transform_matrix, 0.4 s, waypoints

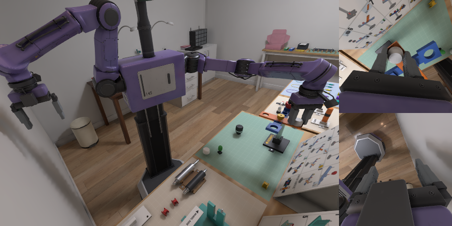R 204 -487 397, 0 0 -100, 0 -100 0, 94. L 608 405 248, -1 0 -100, -56 -83 0, 39. Base. Camera 850 -295 682, -77 36 -53, 48 87 -10
right matrix: 1.000 0.000 0.000 0.204 0.000 -1.000 0.000 -0.487 0.000 0.000 -1.000 0.397; gripper: 0.094
left matrix: 0.825 -0.565 -0.008 0.608 -0.565 -0.825 0.000 0.405 -0.007 0.004 -1.000 0.248; gripper: 0.039
base: 0.000 0.000 0.000

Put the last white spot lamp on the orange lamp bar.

left matrix: 0.825 -0.565 -0.008 0.607 -0.565 -0.825 0.000 0.405 -0.007 0.004 -1.000 0.264; gripper: 0.050
